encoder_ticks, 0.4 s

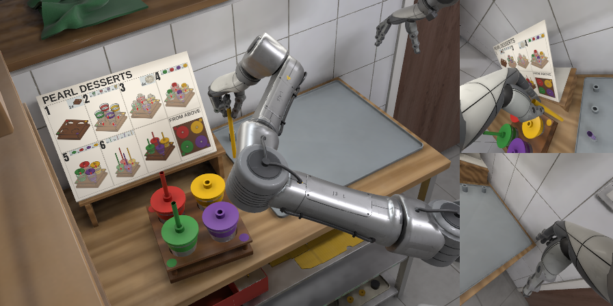R joints 74 68 -41 86 -97 80 -167, 674 -272 246, 0 0 -100, 94 34 0, 104, tips 9 -10 133, 25 112 135, 6 113 135, -11 113 131. L joints 101 74 -81 106 74 -93 92, 684 349 286, 2 0 -100, -76 -65 -1, 1, tips 16 -38 134, 17 -61 136, 7 -49 68, -11 -46 61. Torso joints 577. Base. Camera -228 864 1112, 64 -36 -68, -55 -83 -8
2885,2825,1583,3026,947,2957,148,104,9,-10,133,25,112,135,6,113,135,-11,113,131,3201,2888,1123,3257,2890,986,3098,1,16,-38,134,17,-61,136,7,-49,68,-11,-46,61,577,0,0,2048

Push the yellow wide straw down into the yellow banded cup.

2886,2825,1583,3026,946,2957,148,104,9,-10,133,25,112,135,7,113,135,-11,113,131,3206,3009,1159,3257,2922,982,2972,0,16,-47,132,18,-52,133,7,-49,68,-11,-46,61,577,0,0,2048
